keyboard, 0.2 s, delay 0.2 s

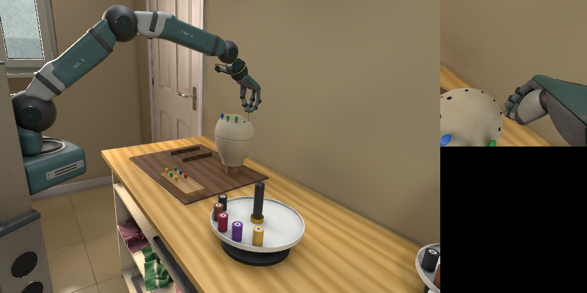R 118 217 1132, 0 100 0, 88 0 47, 2, tips 15 38 124, 24 52 125, 6 57 125. Camera 1308, 1 32 95, 100 -3 0

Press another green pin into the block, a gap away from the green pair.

> x2
